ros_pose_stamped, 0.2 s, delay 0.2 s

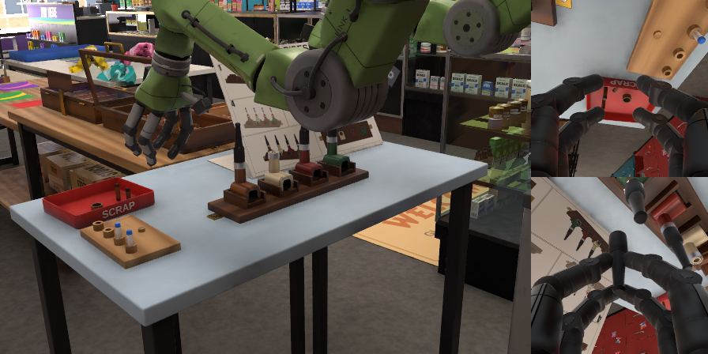R 542 -143 185, 25 24 -94, -70 71 0, 7, tips 18 -12 146, 18 11 146, -18 5 145, -18 -6 146. L 526 242 142, 35 8 -93, -22 98 0, 30, tips 19 23 146, 18 -23 147, -18 -23 147, -18 22 147. Base. Camera -317 713 401, 72 -61 -32, -66 -75 -3
right_pose: {position: {x: 0.5417, y: -0.1427, z: 0.1847}, orientation: {x: -0.375, y: 0.910, z: 0.066, w: 0.162}}
right_gripper: {position: 0.0072}
right_thumb: {thumb_x: 0.0181, thumb_y: -0.0123, thumb_z: 0.1460}
right_index: {index_x: 0.0184, index_y: 0.0109, index_z: 0.1462}
right_middle: {middle_x: -0.0184, middle_y: 0.0046, middle_z: 0.1454}
right_ring: {ring_x: -0.0184, ring_y: -0.0055, ring_z: 0.1455}
left_pose: {position: {x: 0.5264, y: 0.2421, z: 0.1419}, orientation: {x: -0.108, y: 0.978, z: 0.019, w: 0.180}}
left_gripper: {position: 0.0302}
left_thumb: {thumb_x: 0.0188, thumb_y: 0.0229, thumb_z: 0.1464}
left_index: {index_x: 0.0184, index_y: -0.0233, index_z: 0.1468}
left_middle: {middle_x: -0.0184, middle_y: -0.0227, middle_z: 0.1466}
left_ring: {ring_x: -0.0184, ring_y: 0.0224, ring_z: 0.1467}
base: {forward: 0.0000, left: 0.0000, turn_left: 0.000}

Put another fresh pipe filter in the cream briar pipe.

right_pose: {position: {x: 0.5420, y: -0.1427, z: 0.1846}, orientation: {x: -0.375, y: 0.910, z: 0.065, w: 0.162}}
right_gripper: {position: 0.0000}
right_thumb: {thumb_x: 0.0187, thumb_y: 0.0033, thumb_z: 0.1384}
right_index: {index_x: 0.0174, index_y: -0.0130, index_z: 0.1341}
right_middle: {middle_x: -0.0184, middle_y: -0.0167, middle_z: 0.1332}
right_ring: {ring_x: -0.0184, ring_y: 0.0161, ring_z: 0.1340}
left_pose: {position: {x: 0.5027, y: 0.3259, z: 0.0950}, orientation: {x: -0.186, y: 0.966, z: 0.037, w: 0.178}}
left_gripper: {position: 0.0304}
left_index: {index_x: 0.0184, index_y: -0.0237, index_z: 0.1468}
left_middle: {middle_x: -0.0184, middle_y: -0.0228, middle_z: 0.1465}
left_ring: {ring_x: -0.0184, ring_y: 0.0225, ring_z: 0.1468}
base: {forward: 0.0001, left: 0.0000, turn_left: 0.000}
